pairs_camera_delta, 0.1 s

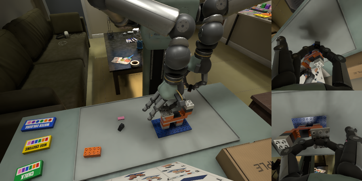R 129 76 572, 2 76 65, -97 17 -17, 1, tips 0 -16 128, 23 82 143, 0 3 127, -23 90 139. L 249 -22 636, -3 75 67, 88 33 -33, 9, tips 0 15 144, 23 -89 140, 0 -12 146, -23 -82 144. Base. Camera 560, -3 -76 -65

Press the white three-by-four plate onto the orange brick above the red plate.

R: position x=-6 y=-8 z=-6 rotation rx=+0.1 ry=+1.5 rz=+1.3 grip=-1 thumb thumb_x=+0 thumb_y=+4 thumb_z=+0 index index_x=+0 index_y=+0 index_z=+0 middle middle_x=+0 middle_y=+0 middle_z=+1 ring ring_x=+0 ring_y=+2 ring_z=-1 | L: position x=+0 y=+0 z=+0 rotation rx=+0.0 ry=+0.0 rz=+0.0 grip=-9 thumb thumb_x=+0 thumb_y=-23 thumb_z=-11 index index_x=+0 index_y=+0 index_z=+0 middle middle_x=+0 middle_y=+38 middle_z=-26 ring ring_x=+0 ring_y=+0 ring_z=+0 | base forward=+0 left=+0 turn_left=+0.0
